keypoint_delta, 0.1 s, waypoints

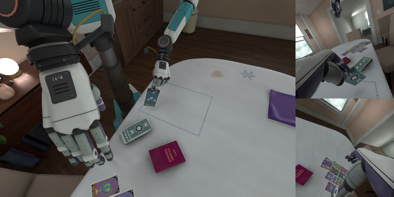R -116 245 113, 0 100 0, 27 0 -96, 93, tips 15 -10 122, 21 103 119, 4 105 123, -13 105 119, -28 101 98. L -23 513 440, -32 88 -36, -6 35 93, 0, tips 15 -41 121, 24 -53 121, 7 -52 122, -8 -28 65, -17 -31 56. Camera 659, -8 80 59, 99 10 0

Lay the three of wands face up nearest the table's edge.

R500500500 L501503506503500496500498497t502489496i498504499m499505498r500500499l500500501
